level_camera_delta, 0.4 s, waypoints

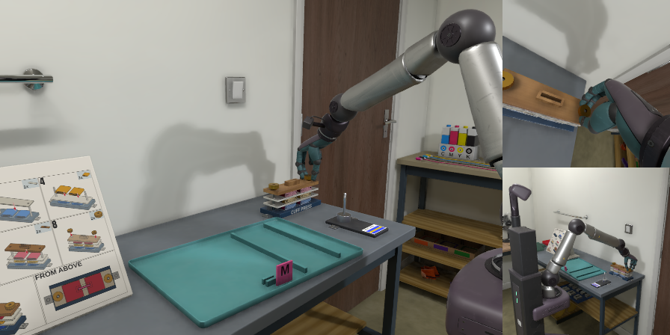R 171 270 1141, -1 100 0, -55 0 83, 18, tips 11 29 124, 25 60 125, 5 63 126, -10 43 56, -22 42 51. Base. Camera 355, 0 21 98, 100 0 0

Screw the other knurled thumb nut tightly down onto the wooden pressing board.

R500500501500523499485t511530489i497487495m500483493r500501500l500500500 B500500500
